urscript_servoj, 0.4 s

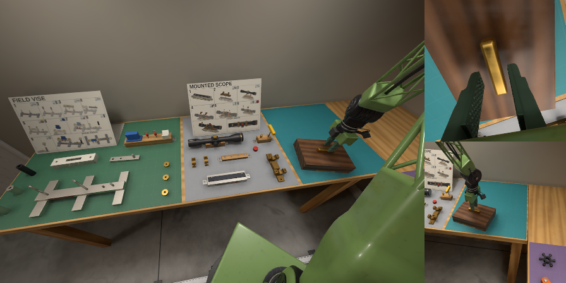R joints 2 30 122 0 28 63, 705 -18 87, 0 0 -100, -90 -44 0, 32. Torso joints 625. Base. Camera 7 235 680, 56 34 -76, 52 -86 0
servoj([0.0272, 0.5304, 2.1275, -0.0048, 0.4822, 1.0918])
rq_move(177)
set_torso([0.625])
set_base([0.000, 0.000, 0.0000])

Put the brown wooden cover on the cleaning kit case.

servoj([0.0266, 0.4379, 2.0928, -0.0037, 0.6108, 1.0913])
set_base([0.000, 0.000, -0.0003])
